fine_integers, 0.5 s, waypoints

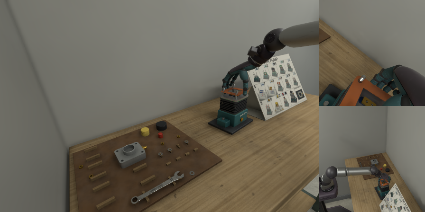R 618 -182 173, -1 10 -99, 99 12 0, 81, tips 15 -1 125, 21 95 126, 4 96 125, -12 95 122, -27 92 108. Base. Camera 183 429 417, 82 -42 -40, -48 -87 -9
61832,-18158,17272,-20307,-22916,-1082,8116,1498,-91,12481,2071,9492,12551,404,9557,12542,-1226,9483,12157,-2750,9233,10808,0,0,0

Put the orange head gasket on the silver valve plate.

61865,-18145,16489,-20373,-22747,-1217,8020,1498,-97,12478,2071,9491,12551,378,9543,12543,-1226,9483,12157,-2743,9276,10762,6,57,1
